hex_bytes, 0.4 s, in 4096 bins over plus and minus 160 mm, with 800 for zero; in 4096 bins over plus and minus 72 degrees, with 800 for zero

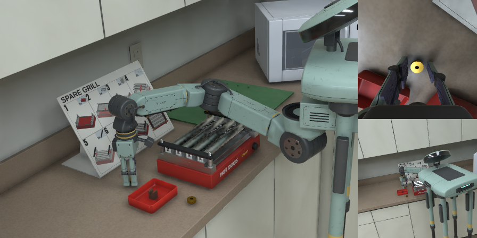R -216 870 1456, 0 100 0, 13 0 99, 42. Base. Camera 894, -3 42 91, 100 7 0

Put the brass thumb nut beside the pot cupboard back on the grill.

7FE7FB80C800800800FB6800800800
